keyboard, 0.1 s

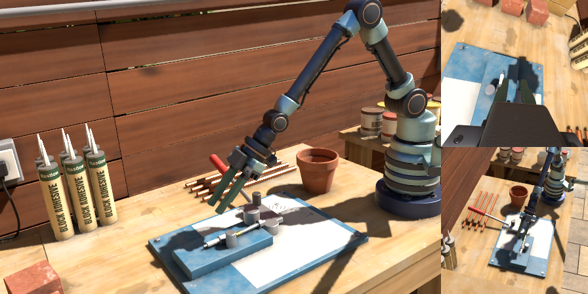R -45 445 811, -63 75 -21, -54 -23 81, 22. Camera 561, -3 35 94, 100 8 0

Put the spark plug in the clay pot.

> a3 f8 s8 k1 e1 l1
